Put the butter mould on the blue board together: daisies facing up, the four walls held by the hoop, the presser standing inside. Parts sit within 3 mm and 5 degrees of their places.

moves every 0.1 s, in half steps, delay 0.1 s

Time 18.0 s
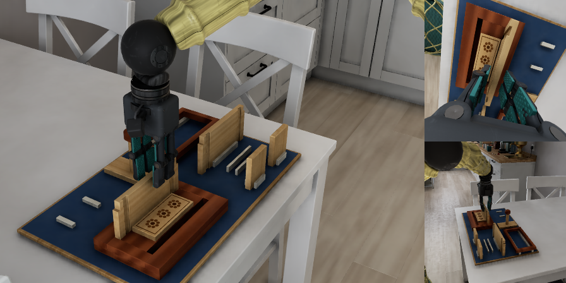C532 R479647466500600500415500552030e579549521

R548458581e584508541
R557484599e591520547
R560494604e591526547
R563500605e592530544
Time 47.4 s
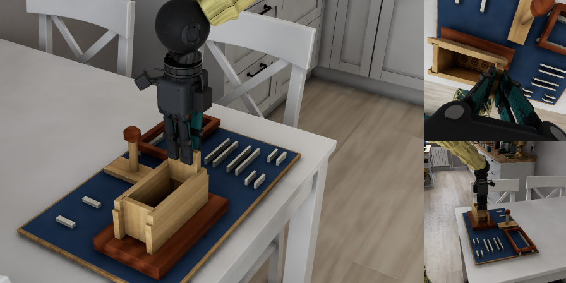C532 R492643471500600500553500585011e592529510

R499540498e480510501
R500532500e485510501
R500522500e489508501
R502512499
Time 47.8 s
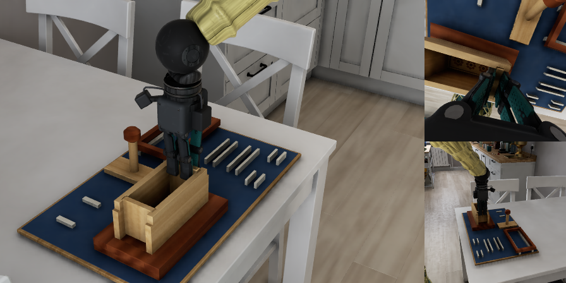C532 R492652471500600500553500585011e587532510

R502504499
hold
hold
R500504500500500500517
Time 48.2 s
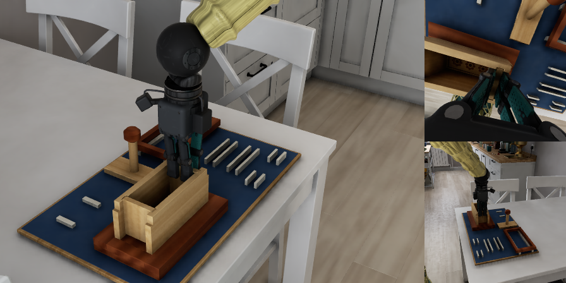C532 R492652471500600500553500585011e587532510

hold
hold
R499498498
hold
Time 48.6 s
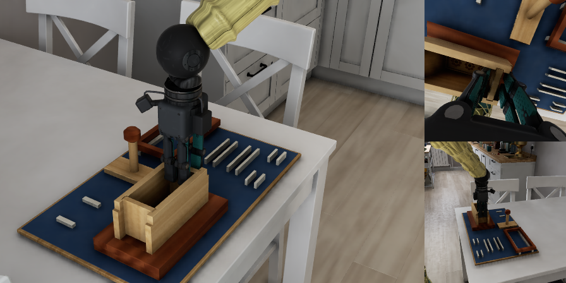C532 R492653471500600500553500585028e587532510

hold
hold
R500484500
R500468500
R502454499
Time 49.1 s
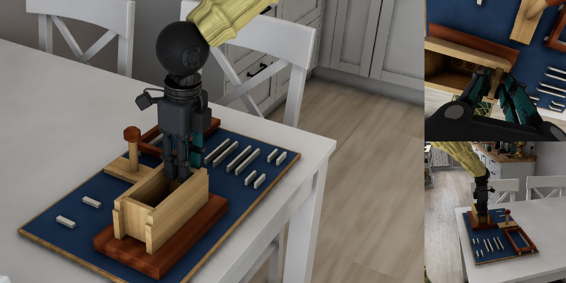C532 R492650471500600500553500585028e588532510

R501452502502502499500e520490499
R498468517502512499500e516494500
R495488537499526498540
R492498566497548499540
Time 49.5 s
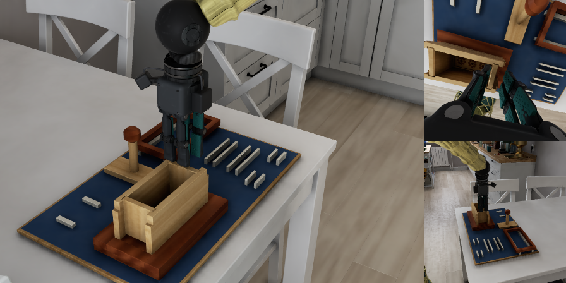C532 R491642475500600500561499579030e593529510

R491500589500564500540e512494501
R488500604501576502540e509494500
R486500610501580502540e504494495
R487500611502582499530e498494492
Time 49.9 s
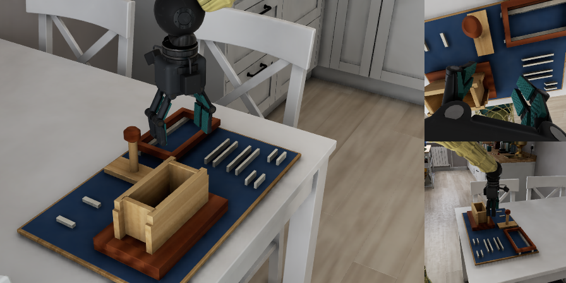C532 R489642496500600500593500537105e595528510

R488502613502582499500e491498491
R488518613502582499500e479504495
R488538609502580499500e467512497
R488570597503570501500e454524504
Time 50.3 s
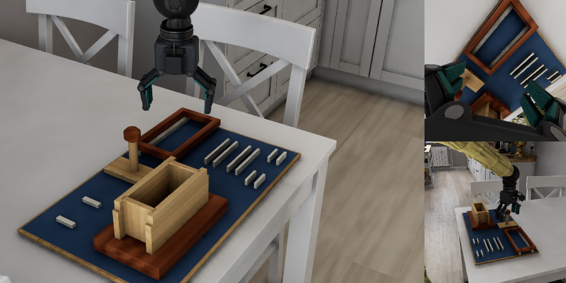C532 R486646521501600500597499476112e591529509

R491592580503558501500e447536510
R493586551503538501500
R495564525501518502500
R499532507501506502500
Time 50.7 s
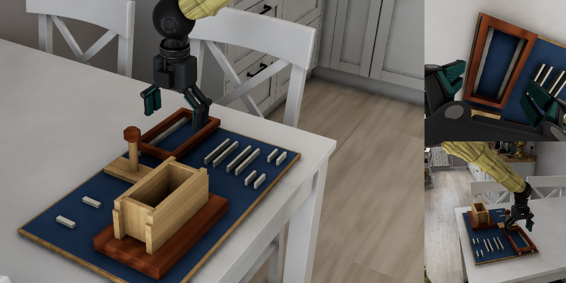C532 R485663533500600500585500448112e581536512

R500512500
hold
hold
hold
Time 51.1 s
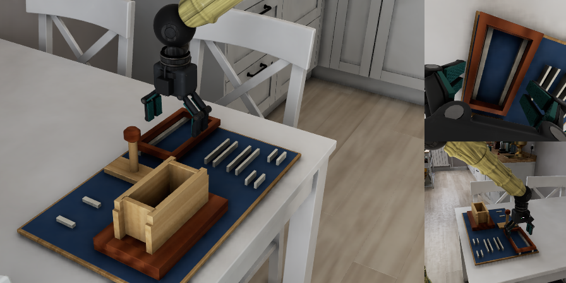C532 R485665533500600500585500447112e581537512

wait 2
R500502500
R501506502
R503512501
R502518499
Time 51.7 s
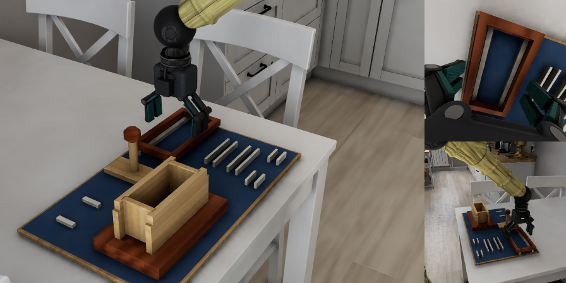C532 R485666534500600500585500447112e580537512

R499522498
R499522498e492514506
R500520500e492512506
R500518500e493510504
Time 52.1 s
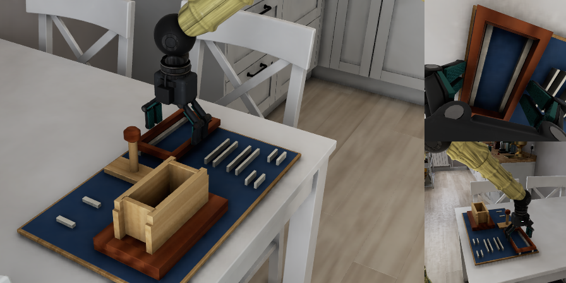C532 R485671534500600500585500448112e578540513

R500510500e495506503
R499504498e498502501
Re498500501
hold
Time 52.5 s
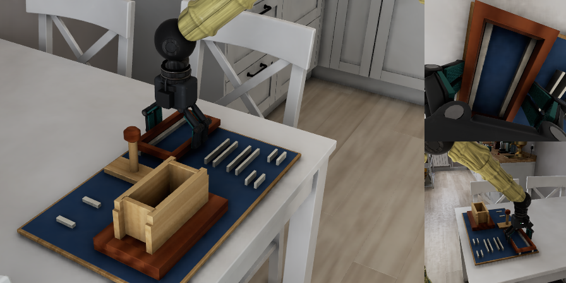C532 R485673534500600500585500447112e578540513

hold
R502500499500500500487
hold
hold
hold
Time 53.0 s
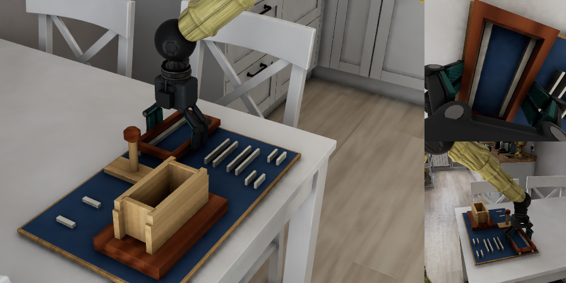C532 R485673534500600500585500447109e578540513

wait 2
R500490500
R499476498
R499442494
R499410485e531462481
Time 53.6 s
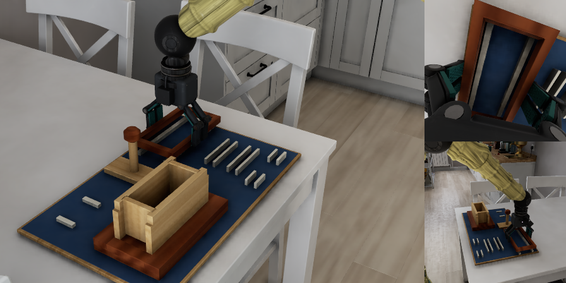C532 R485667533500600500585500447109e580537512

R500388457e538448468
R500382428e534438452
R498394399e525434441
R495416380e514442438
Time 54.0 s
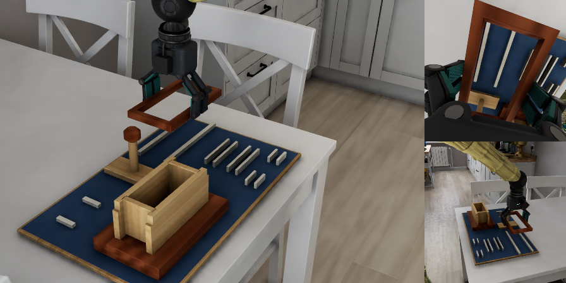C532 R485643519500600501585501447109e588524502

R495452373499500498500e501452438
R495480373e489464442
R495496373e483470443
R496500370e480472442
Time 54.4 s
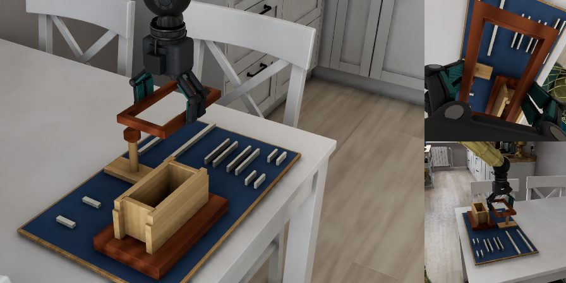C532 R484637496500600501585500447109e587517492

R497500372e478474442
R496504375e475478441
R497520384e468488445
R498540399e461498453
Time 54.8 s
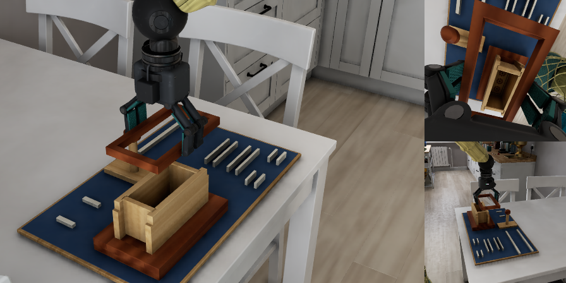C532 R483638466500600501585500447109e580510475

R498550433
R497548465
R500532487
R500512496
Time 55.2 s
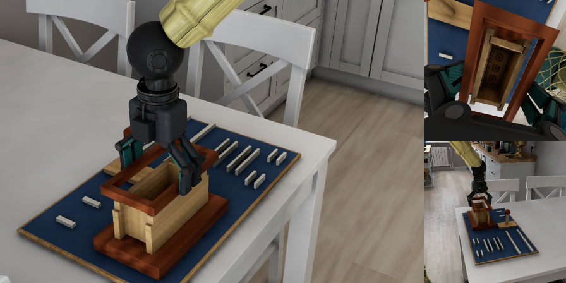C532 R483648456501600500585500447109e573511470

hold
hold
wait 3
R500504500
R498508501
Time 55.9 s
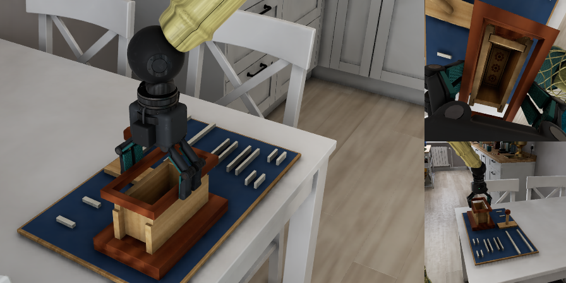C532 R483648456500600500585500447109e573512470

R498510501
R499510498
R501508497
R500506500
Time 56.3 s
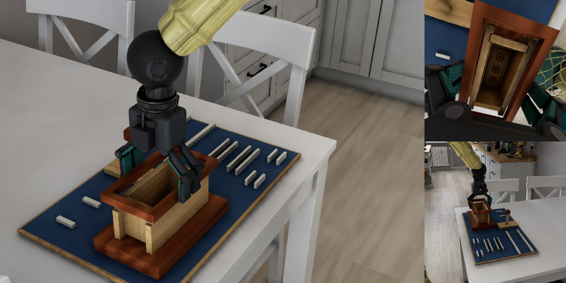C532 R482650456500600500585500447109e572512470

R500508500
R500512500
R500516500
R498518501e489508506
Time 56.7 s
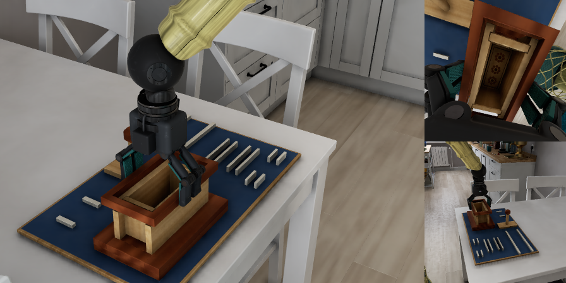C532 R483652456501600500585500447109e570513470

R498520501
R498518501
R498516501
R498512501500500500500
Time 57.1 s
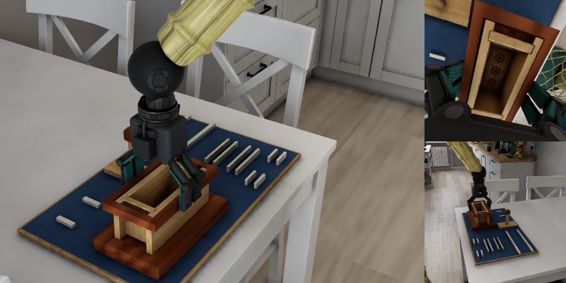C532 R483654456501600500585500447109e569514470

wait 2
R498512501
hold
R496512502
hold
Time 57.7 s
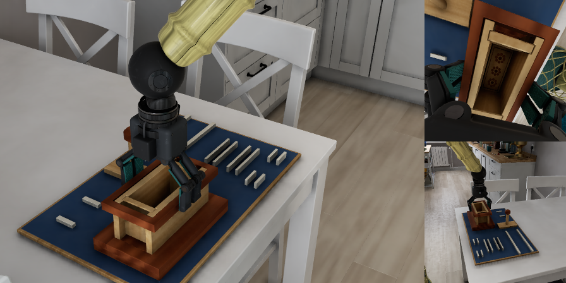C532 R483654456500600500585500447109e569514470

hold
hold
R500508500
R502504499
R502502499
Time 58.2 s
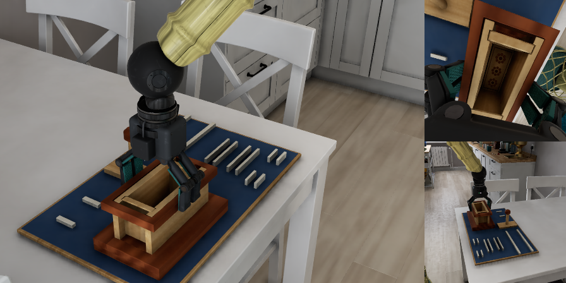C532 R482654456500600500585500447109e569514470

hold
hold
R500502500500500500510
hold
hold
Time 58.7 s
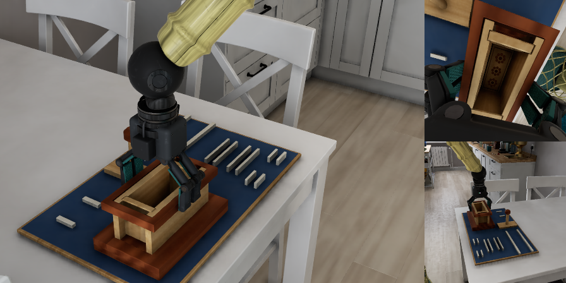C532 R483654456500600500585500447110e569514470

hold
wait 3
R499492498
R500480500
R500456500e526488506
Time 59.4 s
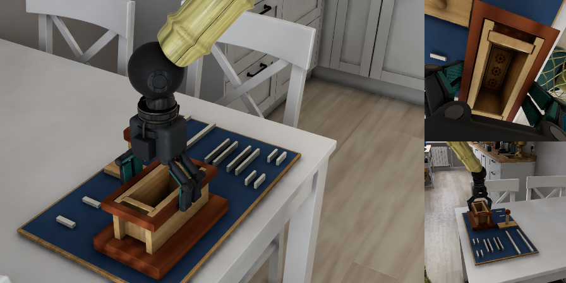C532 R482653456500600500585500447112e570513470

R498436505
R492434523
R484448543499500498460
R472472570499500498460e507516539
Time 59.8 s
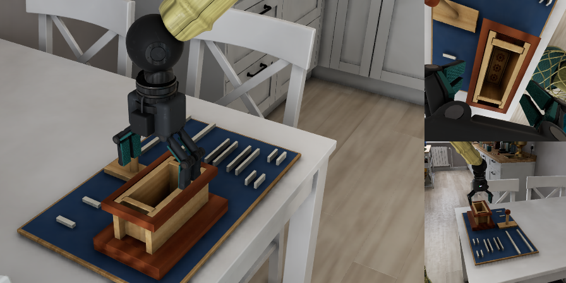C532 R482642458500600500585500447112e576510471

R464490590500500500460e492528549
R458500600500500500469e486534551
R457500602e483536548
R458502600e481536544
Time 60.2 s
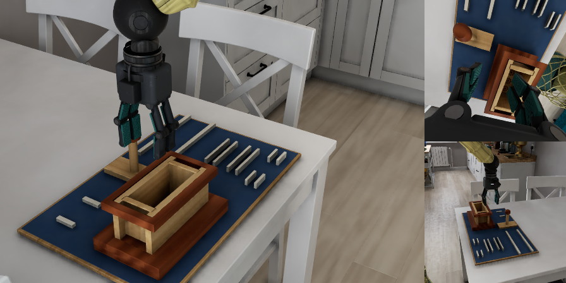C532 R473638479501600499585499447056e575518484

R462502593e482534539
R470504575e484530529
R480504552503500501500e488522520
R488502525
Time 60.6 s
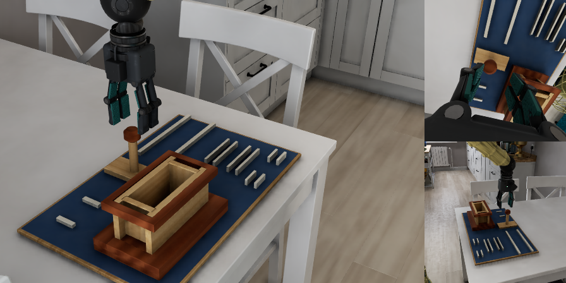C532 R466639497501600499585499447056e571524491

R495502507
hold
hold
R502500499
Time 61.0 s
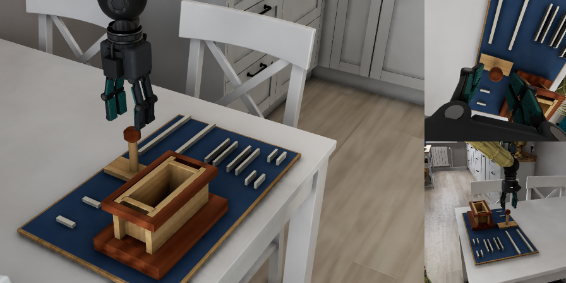C532 R465639499501600500585500447056e571525491

hold
hold
hold
R499504498
R501512497
